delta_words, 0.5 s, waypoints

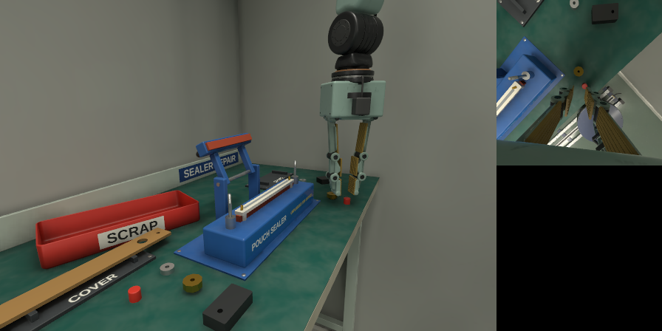R 233 201 628, -1 100 -1, 100 1 9, 31. Camera 257, -1 23 97, 100 3 0

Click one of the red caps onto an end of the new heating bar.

R right 13 down 5 away 13 tipaway 1 ccw 8
